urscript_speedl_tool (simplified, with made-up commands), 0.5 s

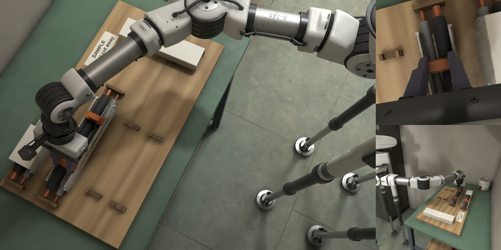R -303 888 174, -20 91 -37, -89 -1 45, 29. Base. Camera 961, 0 96 29, 100 0 0

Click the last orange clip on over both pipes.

speedl(in_tool([-0.001, 0.003, 0.011, 0.01, 0.23, 0.00]), a=5)
rq_move(255)
set_base([0.000, 0.000, 0.000])
